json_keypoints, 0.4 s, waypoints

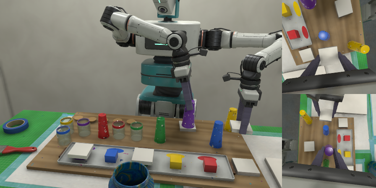R 425 150 204, 1 26 -97, 100 -4 0, 37. L 389 360 118, 0 0 -100, -100 1 0, 75. Base. Camera 1232 147 562, -90 -22 -37, -24 97 0
{"right": {"points": [423.5, 118.5, 320.1, 396.2, 151.0, 204.3, 453.5, 148.8, 204.4]}, "left": {"points": [388.6, 360.2, 237.6, 341.2, 360.3, 117.5, 436.6, 359.4, 117.7]}, "base": [0.0, 0.0, 0.000]}

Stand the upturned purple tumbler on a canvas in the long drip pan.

{"right": {"points": [472.9, 11.3, 351.4, 450.1, 44.6, 235.5, 501.4, 39.7, 235.5]}, "left": {"points": [432.5, 303.8, 290.4, 387.9, 302.4, 170.4, 477.4, 302.1, 170.4]}, "base": [-0.1, 0.0, 0.000]}
